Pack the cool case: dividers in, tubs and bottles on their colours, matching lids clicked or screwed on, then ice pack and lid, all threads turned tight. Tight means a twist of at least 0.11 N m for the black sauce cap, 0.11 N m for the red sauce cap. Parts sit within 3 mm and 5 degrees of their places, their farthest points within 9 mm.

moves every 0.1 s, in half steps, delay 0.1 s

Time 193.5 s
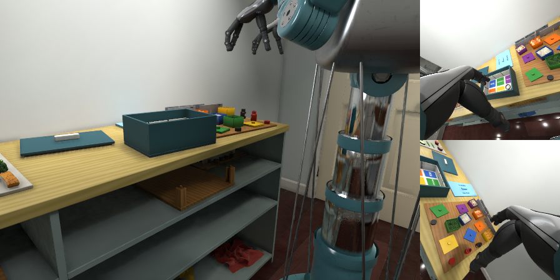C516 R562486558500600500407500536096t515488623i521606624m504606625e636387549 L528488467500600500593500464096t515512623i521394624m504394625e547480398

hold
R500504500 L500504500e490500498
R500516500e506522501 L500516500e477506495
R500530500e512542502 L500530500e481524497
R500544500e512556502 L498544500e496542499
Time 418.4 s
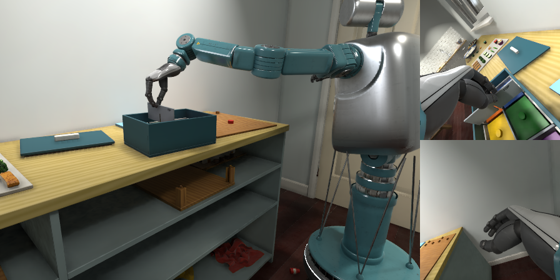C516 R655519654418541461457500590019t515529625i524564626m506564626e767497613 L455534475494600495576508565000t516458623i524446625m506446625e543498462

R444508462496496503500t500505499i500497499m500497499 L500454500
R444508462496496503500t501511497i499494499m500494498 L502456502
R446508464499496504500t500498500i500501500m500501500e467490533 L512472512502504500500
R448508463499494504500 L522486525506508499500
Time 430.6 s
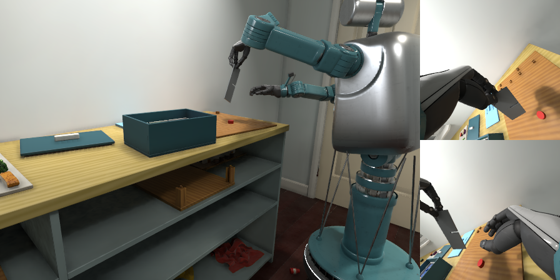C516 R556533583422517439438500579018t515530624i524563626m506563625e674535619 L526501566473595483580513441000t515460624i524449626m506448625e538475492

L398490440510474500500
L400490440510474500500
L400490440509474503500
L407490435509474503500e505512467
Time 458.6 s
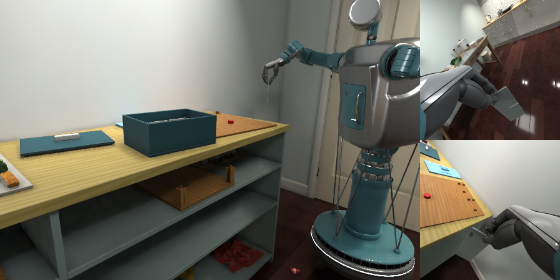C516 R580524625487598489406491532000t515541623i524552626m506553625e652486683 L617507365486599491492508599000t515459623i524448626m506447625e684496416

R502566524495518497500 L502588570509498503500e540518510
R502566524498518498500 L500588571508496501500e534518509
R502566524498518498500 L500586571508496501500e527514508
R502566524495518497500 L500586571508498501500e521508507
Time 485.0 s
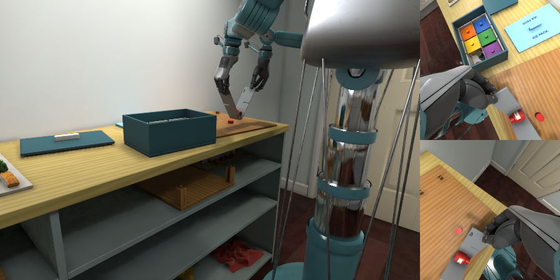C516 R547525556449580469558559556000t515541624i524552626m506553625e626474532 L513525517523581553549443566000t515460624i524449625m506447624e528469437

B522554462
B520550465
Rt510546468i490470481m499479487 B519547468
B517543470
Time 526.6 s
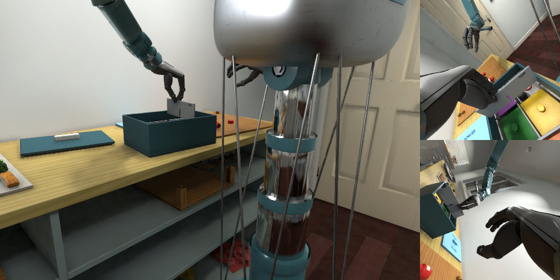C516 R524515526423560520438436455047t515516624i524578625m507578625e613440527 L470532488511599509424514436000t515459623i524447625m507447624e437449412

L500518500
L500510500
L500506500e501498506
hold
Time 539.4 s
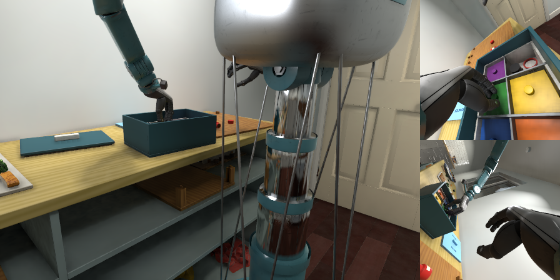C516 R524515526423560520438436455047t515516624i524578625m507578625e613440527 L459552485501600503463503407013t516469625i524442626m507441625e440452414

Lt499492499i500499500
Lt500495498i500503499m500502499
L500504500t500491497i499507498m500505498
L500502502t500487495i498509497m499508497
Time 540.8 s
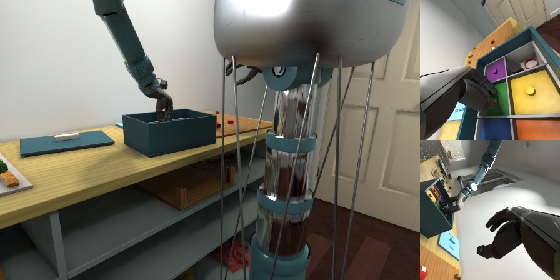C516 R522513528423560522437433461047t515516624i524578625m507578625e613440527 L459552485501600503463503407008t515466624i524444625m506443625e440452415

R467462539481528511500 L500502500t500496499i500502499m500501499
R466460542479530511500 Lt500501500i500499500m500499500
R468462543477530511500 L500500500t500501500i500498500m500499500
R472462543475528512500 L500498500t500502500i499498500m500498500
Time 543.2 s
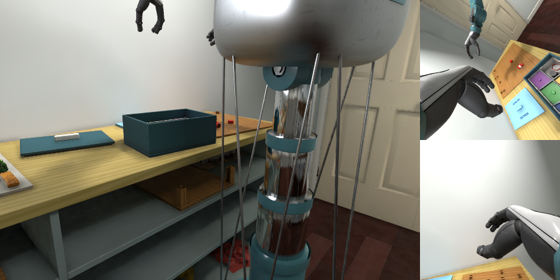C516 R500475556419558510483461591047t515516624i524578625m507578625e611434529 L446471490478594526431503428043t515482625i524424625m506424626e426397399

R488468486464502514500e506498499 L488434504510520515500
R487466482466500513500e506500499 L492452503508514511500
R487464480468498513500e506500499 L494470501505508505500
R489470481471498510500 L496486501502504502500
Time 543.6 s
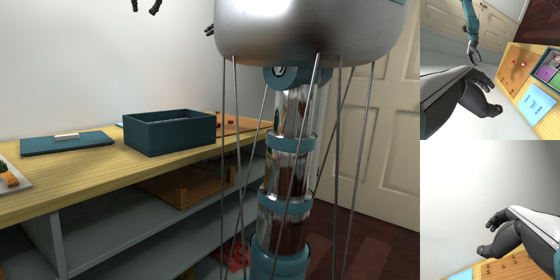C516 R498469552414552498487482597047t515516624i524578625m507578625e612433529 L444459491473590535422501437043t515482625i524424625m506424626e426396393

R492474485477498509500
R494480489485498506500
R497488492490500503500
R497496496494500503500
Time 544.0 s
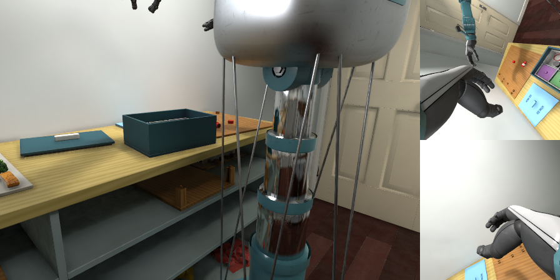C516 R495462548411544488486499599047t515516624i524578625m507578625e613432529 L443457491472589536421501439043t515482625i524424625m506424626e426397392

hold
hold
hold
B500497500
B499489500
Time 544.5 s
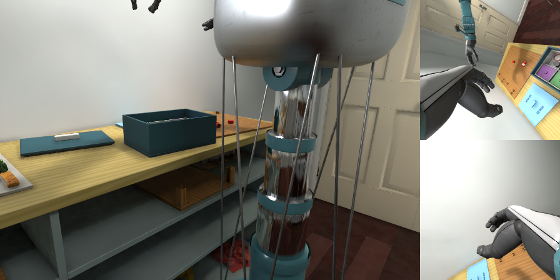C516 R495462548411543488486500599047t515516624i524578625m507578625e613432529 L443457491472589536421501439043t515482625i524424625m506424626e426397392

R502500502 B498477500
R507500503500500500500 B498466499
R509500505 L509498505498500502500 B497456499
B496447499
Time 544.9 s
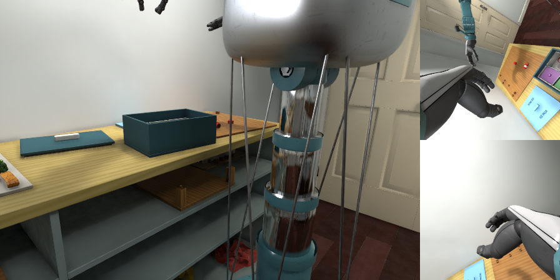C516 R500462551411544488486500599047t515516624i524578625m507578625e620432534 L448457494473589537421501439043t515482625i524424625m506424626e433397397

B496441499
B496438498
B495436498
B495437499
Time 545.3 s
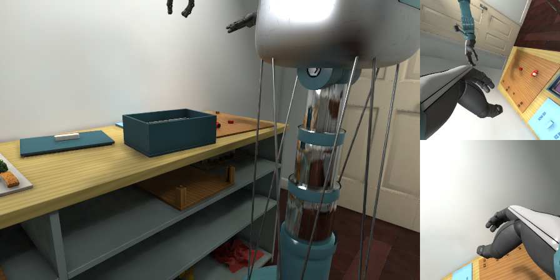C516 R525462566411543488487500599047t515516624i524578625m507578625e642432547 L473457510472589536421500439043t515482625i524424625m506424626e455396411

B496440499
L498500498 B496446499
B497453499
B498462499
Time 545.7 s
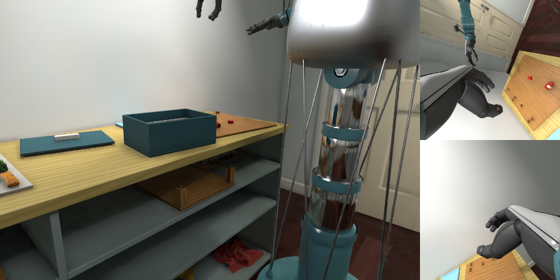C516 R549462581411543489487500599047t515516624i524578625m507578625e665431561 L496457524472589536420500440043t515482625i524424625m506424626e477396426

B498472499
B498483500
hold
hold
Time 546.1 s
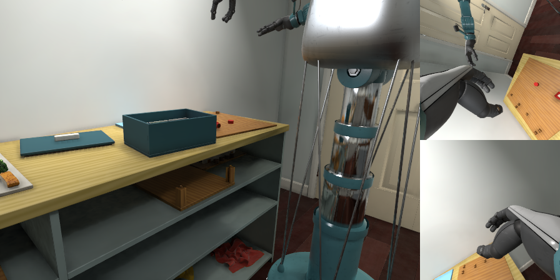C516 R560462588411543489487500599047t515516624i524578625m507578625e677432568 L508457531472589536420499440043t515482625i524424625m506424626e489396433

hold
hold
hold
hold
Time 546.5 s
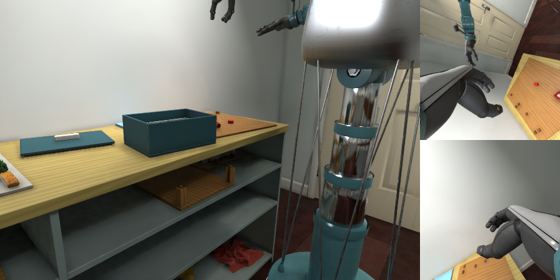C516 R559462587411544489487500599047t515516624i524578625m507578625e677432567 L507457531472589536420500440043t515482625i524424625m506424626e488396432

hold
hold
hold
hold
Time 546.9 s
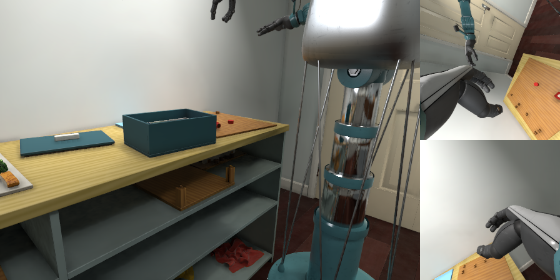C516 R560462587411543489487500599047t515516624i524578625m507578625e677432568 L507457531472589536420500440043t515482625i524424625m506424626e489396433

hold
R500506500e502516498 L500506500e496516499
R500514500e503536493 L500514500e493536497
R500522500e505552491 L500522500e493550495
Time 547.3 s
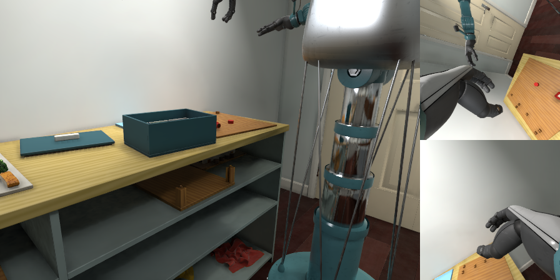C516 R560462587411543489487500599047t515516624i524578625m507578625e677433567 L507457531472589536420500440043t515482625i524424625m506424626e488397433

R500528500e503558491 L500528500e493556497
R500536500e503564493 L500536500e493562497
R498542500e501570494 L498544500e493568497
R498550500e501574492 L498550500e494572499
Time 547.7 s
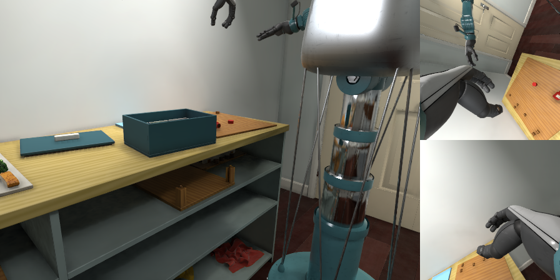C516 R560469587411544489488500599047t515516624i524578625m507578625e678444566 L507463531472589536420500440043t515482625i524424625m506424626e487409432

R500554500e500576490 L500556500e494572501
R500552500e501572492 L500554500e494566501
R500550500e499568494 L500550500e496562501
R500546500e499562496 L500544500e496558501
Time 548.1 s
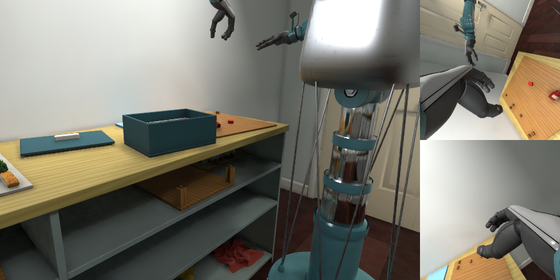C516 R560480587411544489487500599047t515516624i524578625m507578625e678460564 L507474531472589536420500440043t515482625i524424625m506424626e486424432

R500544500e499560496 L500544500e496558501
R500544500e499558496 L500544500e496556501
R500542500e500556498 L500542500e496554503
R500544500e500558498 L500542502e494554503
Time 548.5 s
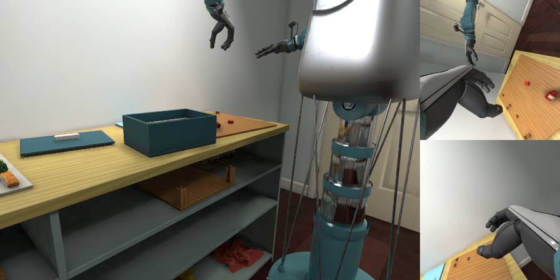C516 R560489587411544489487500599047t515516624i524578625m507578625e678473563 L507484531472589536420500440043t515482625i524424625m506424626e485436432

R500546500e498560498 L500546502e494556503
R498548500e497562496 L500548500e494558501
R498544500e498558498 L500544500e494556501
R500542500e498556498 L500542500e494554501
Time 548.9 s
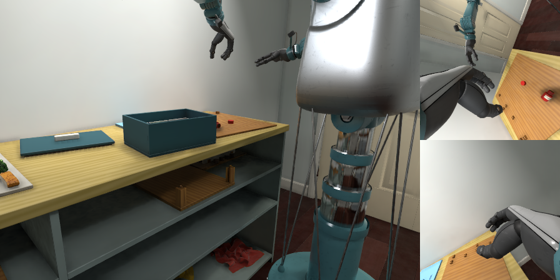C516 R560499588411544489487500599047t515516624i524578625m507578625e678485563 L507493531472589536420500440043t515482625i524424625m506424626e484447432

R500544500e500556498 L500544500e494554503
R500544500e498556498 L500544500e494552503
R500542500e498556498 L500542500e494552503
R500542500e498558498 L500544500e494552503
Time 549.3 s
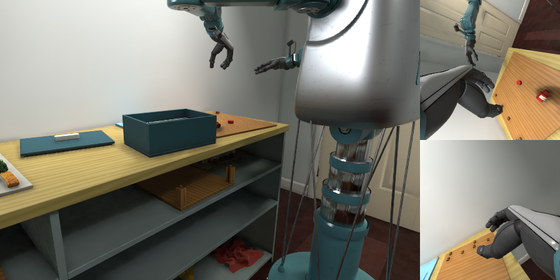C516 R560507587411544489487500599047t515516624i524578625m507578625e677497562 L507501531472589536420500440043t515482625i524424625m506424626e483459432

R500546500e498560498 L500546500e494554503
R500548500e498560498 L500546500e494556503
R500542500e498558498 L500542500498500498500e494554503
R500540500e496556499 L500542500e494552503
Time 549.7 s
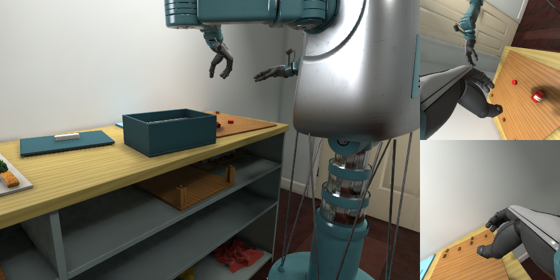C516 R560518588411544489488500599047t515516624i524578625m507578625e677509562 L507512531472589536420500440043t515482625i524424625m506424626e481470433

R500542500e496556499 L500542500500500500500e494552503
R500544500e496558499 L500542500e494552501
R500542500e495560497 L500542500e492554503
R500542500e495560497 L500542500e492554503
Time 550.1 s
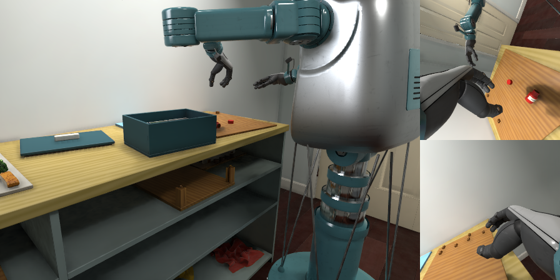C516 R560526588411544489488500599047t515516624i524578625m507578625e677521562 L507521531473589536420500440043t515482625i524424625m506424626e480481433

R500544500e495562495 L500544500e492556503
R500546500e493564493 L500546500e492556503
R500544500e493564493 L500544500e492556503
R500540500e493564493 L500540500e492554503
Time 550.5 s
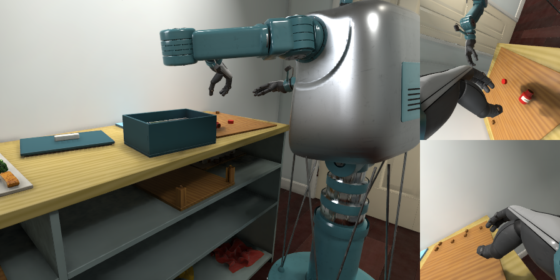C516 R560535588411544489488500599047t515516624i524578625m507578625e676534561 L507530531473589536420500440043t515482625i524424625m506424626e478493434

R500534500e491562495 L500534500e492552503
R500528500e490556498 L500528500e492548503
R500518498e489546494 L500520500e496538503
R500510498e490534487 L502512498e498526500
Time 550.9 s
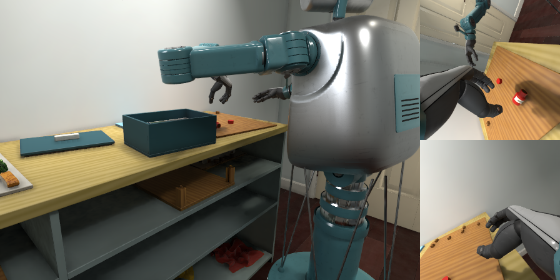C516 R560543588411543489487500599047t515516624i524578625m507578625e674547560 L507537531473589536420500440043t515482625i524424625m506424626e477504435

Re492520485 Le500514500
L500502500
hold
hold
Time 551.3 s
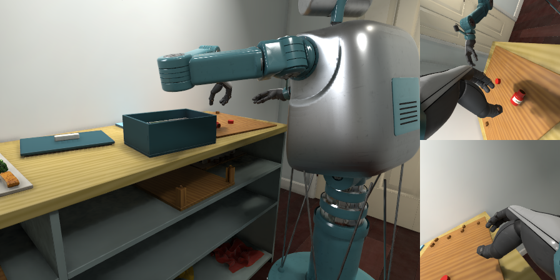C516 R560544587411543489487500599047t515516624i524578625m507578625e673551557 L507538531473589536420500440043t515482625i524424625m506424626e477507435

hold
L500504500502500500500
L498518502
L497536507
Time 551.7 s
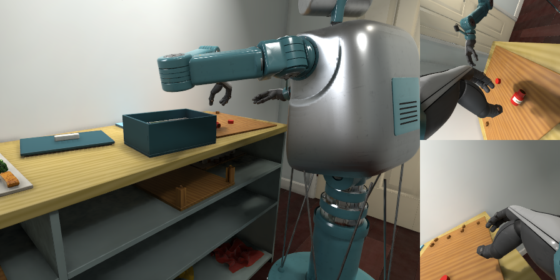C516 R560544587411543489487500599047t515516624i524578625m507578625e673551557 L507539531473589537420500440043t515482625i524424625m506424626e477507435

L494554513
L492564515500502502500
L496566511
L497560507
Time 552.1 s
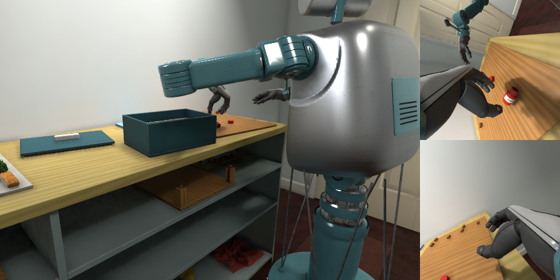C516 R560544587411543489488500599047t515516624i524578625m507578625e673552557 L506550533472589537420500440043t515482625i524424625m506424626e477511436

L498550502
L498542502
L500530500
L500520500
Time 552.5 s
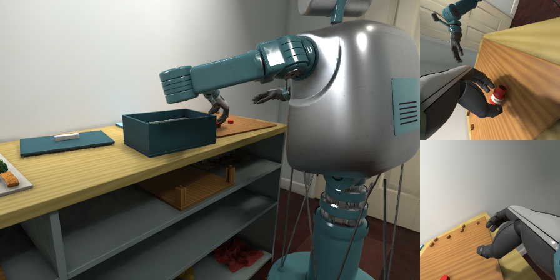C516 R560544587411543489487500599047t515516624i524578625m507578625e673551557 L506560534472589537420500440043t515482625i524424625m506424626e478515436

L500510500
hold
hold
Lt500496500i500503500m500503500
Lt500494500i500505500m500505500
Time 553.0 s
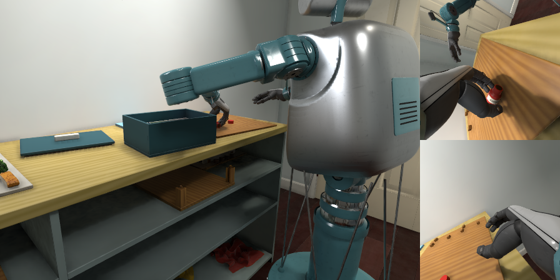C516 R560544587411543489487500599047t515516624i524578625m507578625e673551557 L506562534472589537420500440043t515482625i524424625m506424626e479516436

Lt500494500i500505500m500505500
Lt500495500i500505500m500505500
Lt500496499i499502500m500502499
Lt501482495i499509498m500509497
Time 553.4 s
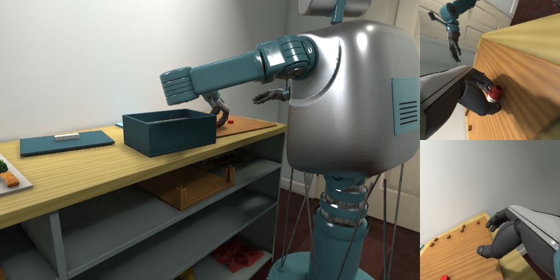C516 R560544587411543489488500599047t515516624i524578625m507578625e673552557 L506562534472589537420500440033t515476625i524429625m506429626e479516436

Lt500497499i500502499m500502499
Lt501490498i499506499m500506499
Lt502481494i499510498m500510497
Lt502479493i499511497
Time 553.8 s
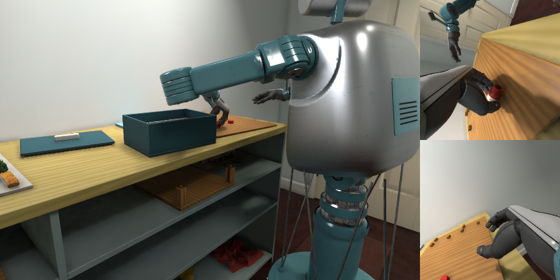C516 R560544587411543489487500599047t515516624i524578625m507578625e673552557 L506562534472589537420500440026t515472624i524432625m506432625e479516436

Lt501481494i499510497
Lt501485496i499508498m499508498
Lt501488497i499506499m499506498
L500498500t501491498i499505499m500505499
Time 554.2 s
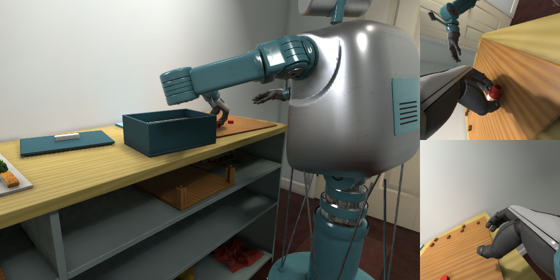C516 R560544587411543489487500599047t515516624i524578625m507578625e673552557 L506562534472589537420500440024t515472624i524433625m506433625e479516436

L500496500t500493499i499504499m500504499
L500492500t500495499i500503499m500503499
L500486500t500496499i500502499m500502499
L500478500t500497499i500501500
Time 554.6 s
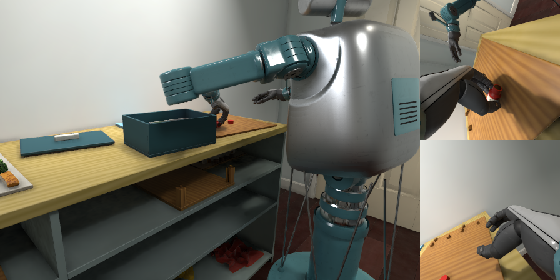C516 R560544587411543489487500599047t515516624i524578625m507578625e673552557 L506561534472589537420500440025t515473624i524433625m506432625e479516436

L500470500t500498500m500501500
L500462500t501495499i500502500m500502500
L500460500t501493498i499503499m500503499
L500464500t501494499
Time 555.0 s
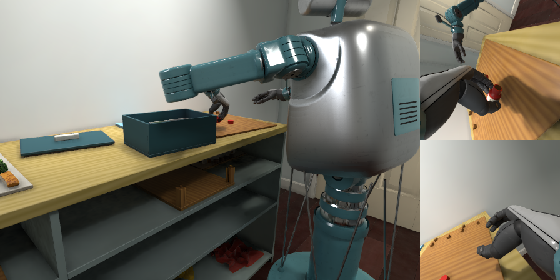C516 R560544587411543489487500599047t515516624i524578625m507578625e673552557 L506555534472589537420500440026t515473624i524432625m506432625e478514436

L500474500t500496499
L500486500t500493499m500503499
Lt500491498i500504500m500504499
hold
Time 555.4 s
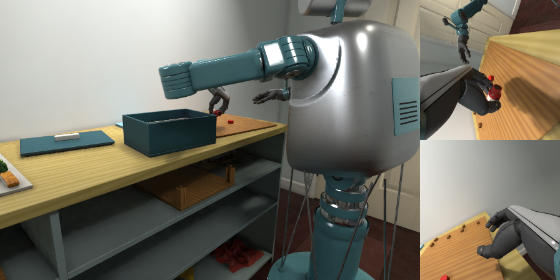C516 R560544587411543489487500599047t515516624i524578625m507578625e673552557 L506550534472589537420500440026t516473624i523432625m506433625e478512436

Lt500492498
Lt500495499i500503499m500503499
Lt500497499i500502499m500502499 B500497500
Lm500502500 B500486500
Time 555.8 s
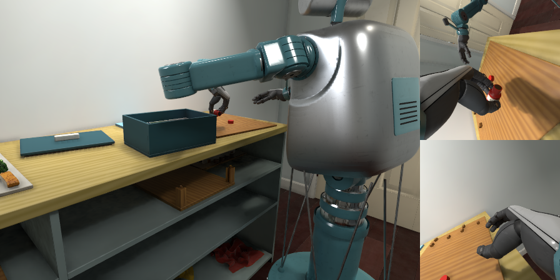C516 R560544587411543489487500599047t515516624i524578625m507578625e673552557 L506550534472589537420500440025t516473624i524432626m506432625e478512436

R502500502 Lt500498500i500501500m500501500 B501472499
Lt500495499m500502499 B501458499
Lt501494499i499502500m500503499 B501448499
Lt500495499m500502499 B501443499
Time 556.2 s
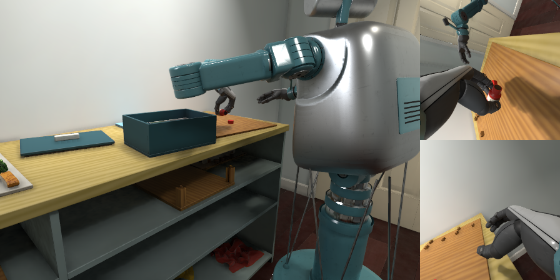C516 R569544594411544489488500599047t515516624i524578625m507578625e682551564 L515550541473589537420500441026t515474624i524432625m507432625e486512443

Lt500497500 B501442498
Li500501500 B501445498
Lt500498500m500501500 B501452499
B501463500
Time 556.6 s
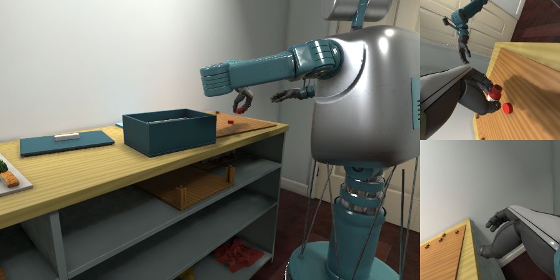C516 R590544609411543489488500599047t515516624i524578625m507578625e702551578 L536550556472589537419500441026t515474625i523432626m507432625e506512459

B500476500
hold
hold
hold
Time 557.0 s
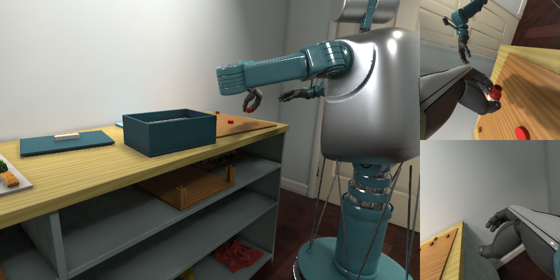C516 R600544616410543489488500599047t515516624i524578625m507578625e712551585 L545550563472589537419499441027t515474625i524432626m507432625e516512466

hold
Lt500498500
hold
hold
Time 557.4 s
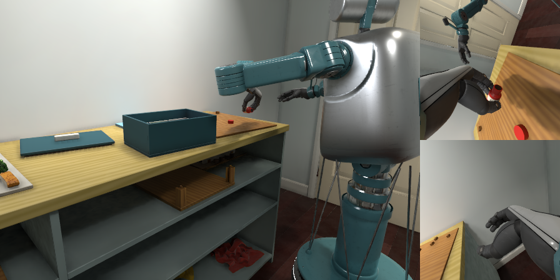C516 R599544616411543489488500599047t515516624i524578625m507578625e711551585 L544550563473589537419500441027t515474625i524432626m507432625e515512465

L500498500497498494500
L500496502492496489500t500498499
L498496502487494482500m500501500
L501494504482490476500
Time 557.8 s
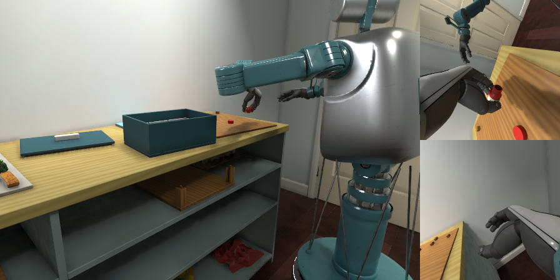C516 R599544616411543489488500599047t515516624i524578625m507578625e712551585 L545550563474590535420501440027t515474625i524432626m507432625e515512466

L499494504480488473500
L499494504479488471500
L498496502479488469500
L498498502477488469500
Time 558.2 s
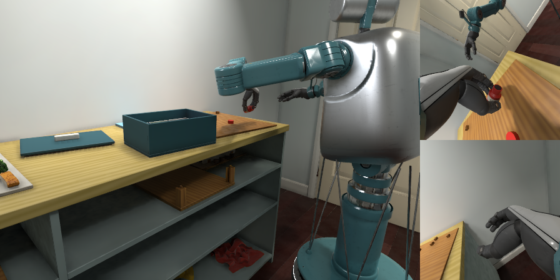C516 R599544616411543489488500599047t515516624i524578625m507578625e712551585 L545549563491598520426507433027t515474624i524432626m507432626e515513470

L498500502477488469500
L499502504477488469500
L498504502477488469500
L498506502477488469500
